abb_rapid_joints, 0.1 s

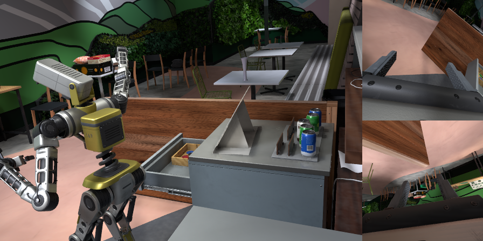R joints 113 52 -34 22 34 -82 -18, 522 -695 614, 64 -30 -70, 43 90 0, 60. L joints -26 24 32 134 92 -70 145, 338 230 321, 60 -73 -33, -69 -68 25, 110. Torso joints 369. Base. Camera -1255 952 950, 58 -76 -31, -81 -58 -10
T_ROB_R: MoveAbsJ [112.7,51.5,-33.9,21.9,33.9,-81.9,-17.7], vmax, fine, tool0;
T_ROB_R: g_MoveTo 59.9;
T_ROB_L: MoveAbsJ [-25.5,23.9,31.7,134.5,92.0,-69.8,144.9], vmax, fine, tool0;
T_ROB_L: g_MoveTo 110.0;
Set_torso [368.7];
Set_base [0.0,0.0,0.0];

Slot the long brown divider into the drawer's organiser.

T_ROB_R: MoveAbsJ [112.9,51.4,-34.0,21.4,33.8,-81.7,-17.9], vmax, fine, tool0;
T_ROB_L: MoveAbsJ [-25.5,24.0,31.6,134.5,91.9,-69.8,145.0], vmax, fine, tool0;
Set_base [-63.5,-0.3,1.0];
